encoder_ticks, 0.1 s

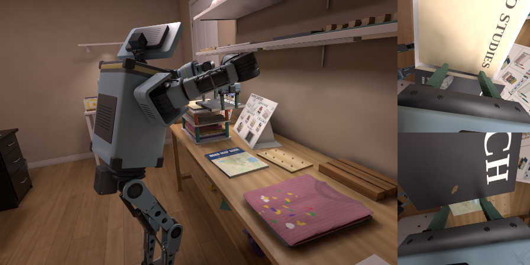R joints 133 46 -106 109 107 -90 -9, 441 -230 275, -3 -5 -100, 93 -36 -2, 70. L joints 113 11 -81 72 90 -102 -50, 543 41 274, 1 4 -100, 93 -36 0, 71. Torso joints 471. Base. Camera -447 -1053 535, 59 74 -31, 76 -64 -7
3560,2573,844,3289,3270,1020,1945,70,3332,2168,1123,2862,3070,884,1482,71,471,0,0,2048

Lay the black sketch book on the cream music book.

3543,2469,865,3231,3283,1050,1994,70,3330,2223,1126,2861,3077,882,1412,70,472,0,0,2048
